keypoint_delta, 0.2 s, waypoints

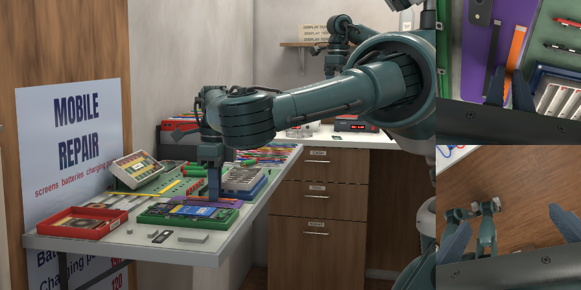R 361 129 1635, -1 100 0, 52 0 86, 110. L -8 308 1144, -1 100 0, 28 0 96, 12. Base. Camera 1230, 0 17 99, 100 1 0

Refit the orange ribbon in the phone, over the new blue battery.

R498500501502501498503500498 L500492499499499496501499505 B500500500
